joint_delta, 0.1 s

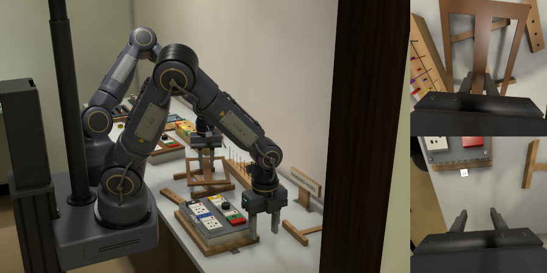R joints 24 19 -3 111 -25 43 -100, 376 -389 871, 0 0 -100, 100 1 0, 54. L joints 9 42 23 107 -50 49 -62, 444 149 831, 0 0 -100, -94 34 0, 28. Torso joints 486. Base. Camera -196 -1366 1576, 36 86 -36, 92 -40 -2

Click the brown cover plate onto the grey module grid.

L445490525513516527582473 B500500500
